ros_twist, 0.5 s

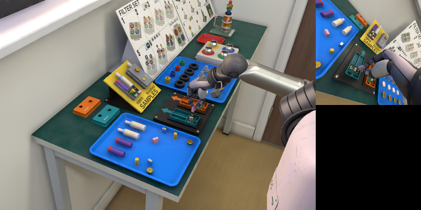R 327 -403 79, 0 2 -100, 92 -40 -1, 0, tips 12 32 104, 14 48 105, 6 37 57, -9 35 51. Base. Camera 259 443 697, 17 -78 -60, -96 -26 6

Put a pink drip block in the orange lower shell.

twist: {linear: {x: -0.035, y: -0.131, z: -0.048}, angular: {x: -0.01, y: -0.02, z: 0.29}}
gripper: {position: 0.000}
thumb: {thumb_x: 0.000, thumb_y: 0.000, thumb_z: 0.000}
index: {index_x: 0.000, index_y: 0.000, index_z: 0.000}
middle: {middle_x: 0.000, middle_y: 0.000, middle_z: -0.002}
ring: {ring_x: 0.000, ring_y: 0.001, ring_z: -0.003}
cmd_vel: {linear: {x: 0.000, y: 0.000}, angular: {z: 0.000}}
